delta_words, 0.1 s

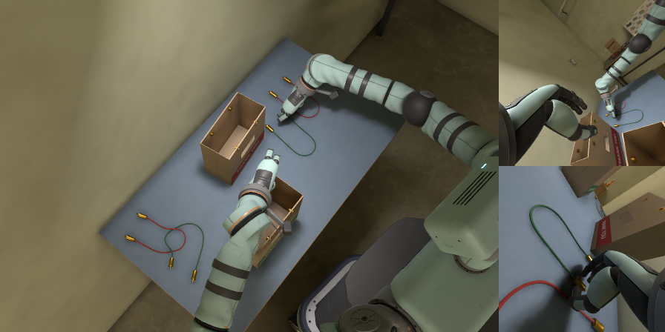R 119 1303 726, -14 98 15, -72 0 -70, 12, tips 14 22 91, 14 56 92, 5 37 63. L 51 997 411, 10 90 41, -22 43 -88, 32, tips 12 -17 105, 18 -62 105, 4 -62 105. Base. Camera 1310, 0 92 39, 100 0 0

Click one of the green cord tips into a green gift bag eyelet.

R down 7 near 1 close 1t500500500i500500500m500500500 L right 0 open 1t500500500i500500500m500500500
